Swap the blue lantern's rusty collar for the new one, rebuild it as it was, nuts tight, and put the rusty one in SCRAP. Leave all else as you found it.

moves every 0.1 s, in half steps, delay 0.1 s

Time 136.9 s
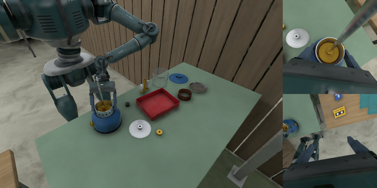C540 R363533307500600500425500434110e393463374 L459618359508574433401500488088e512557439

L500494503500500500508
L499480508
L497468522
L494464545
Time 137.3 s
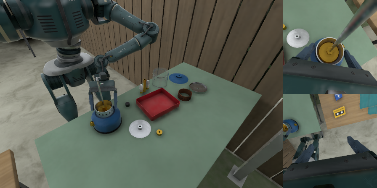C540 R363533307500600500425500434110e393463374 L459617359508574433401500488096e513556439

L507464560500498500479e526478541
L535466563500492500500e530474560
L567468562500486500500e534464582
L594468562500480500500e534458605
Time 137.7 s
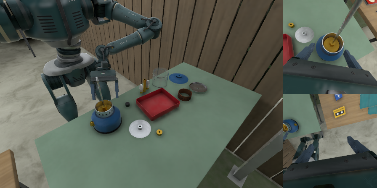C540 R363533307500600500425500434110e393463374 L461609370510574433401500486096e517552447

L611470561500478500500e525454619
L619474558500474500500e514458625
L621476557500470500500e502458616
L622476556500468500500
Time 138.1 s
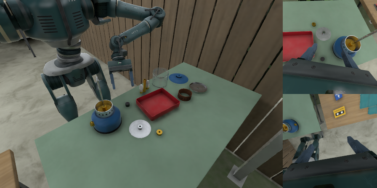C540 R363532307500600500425500434110e393463374 L484603383520574436405499470075e523543471

L623480553500468500500
L625482553500466500500
L625486553502464499500
L627488552502464499500
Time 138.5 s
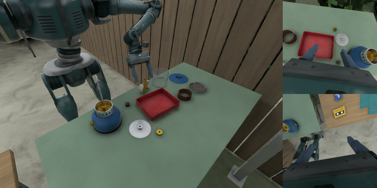C540 R363533307500600500425500434110e393463374 L510598395534574442414499448075e519537493

L627492552500462500500
L627496552500462500500
L625500553500462500500
L625504553500464500500e495490514
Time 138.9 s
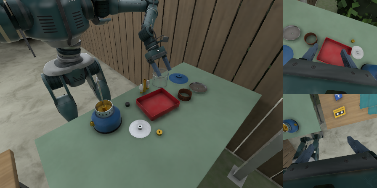C540 R363533307500600500425500434110e393463374 L533596405547574452429499430075e515534504

L624510552502464499500
L624516552502464499500
L620528550500466500500
L619536548499468498500
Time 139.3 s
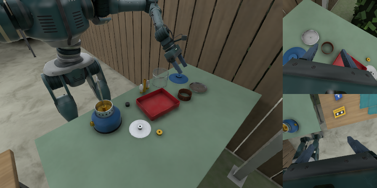C540 R363532307500600500425500434110e393463374 L563598418559574468453499412075e515533504

L612550546500472500500
L603568543502474499500e520516450
L584586535502476499500
L561598524499478498500
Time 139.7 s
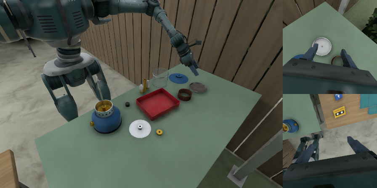C540 R363533307500600500425500434110e393463374 L587609428564574481473499404075e518536497

L536594515500484500500
L515570506500490500500
L503542500
L499518498500498500500
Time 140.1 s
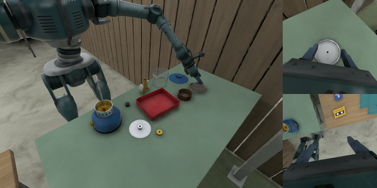C540 R363532307500600500425500434110e393463374 L597627432566574489486499401075e521544486

hold
hold
hold
L506510501502500499500
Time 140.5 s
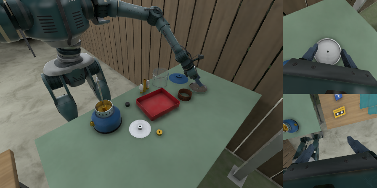C540 R363533307500600500425500434110e393463374 L597629431566574490486499401075e521546484

L510522500
L509540498
L504548499
L501542502e500518473
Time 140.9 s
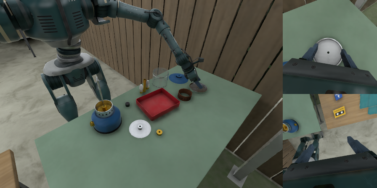C540 R363533307500600500425500434110e393463374 L598633431567574490487499401075e521548481

L500526500e498510484
L500510500
L500504500500500500516
hold
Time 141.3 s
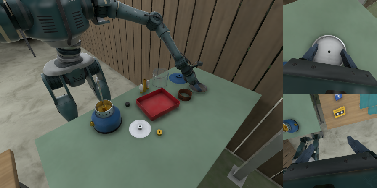C540 R363533307500600500425500434110e393463374 L598640432567574490487499401075e520552477

hold
hold
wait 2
L500498500
L500486500
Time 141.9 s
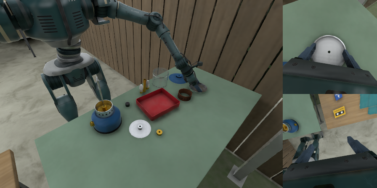C540 R363533307500600500425500434110e393463374 L599640432567574490487499401088e520552477

L496466498
L483432490500506500500
L467404483500512500500
L444394469500518500500
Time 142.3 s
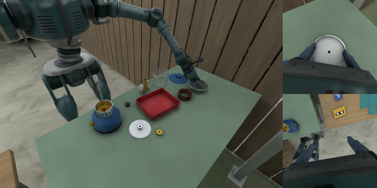C540 R363533307500600500425500434110e393463374 L596630430566574489484499401088e521547482

L425400457500522500500e490452560
L411408449500526500500e489458551
L403414445500528500500e489468541
L398422444500530500500e490476533
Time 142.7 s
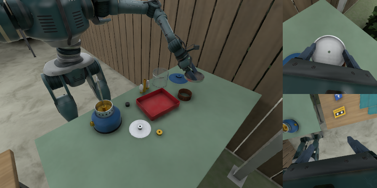C540 R363532307500600500425500434110e393463374 L582611423564574479470499405088e519537495

L395426444500530500500
L391430442500532500500
L390432440500534500500
L387436437500536500500
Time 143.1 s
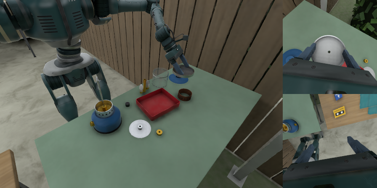C540 R363533307500600500425500434110e393463374 L557594409557574464447500415088e517533500

L386440438500536500500
L386442438498536501500
Re499500498 L384444440498536501500e513482468
L383446438500536500500e517478452
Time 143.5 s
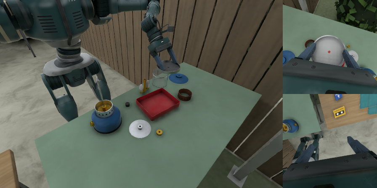C540 R363532307500600500425500434110e393463374 L533581397546574451427500431088e518531498

L382448436500536500500e519480443
L380454438501536502500e518476431
L380456440500534500500
L380458440500532500500
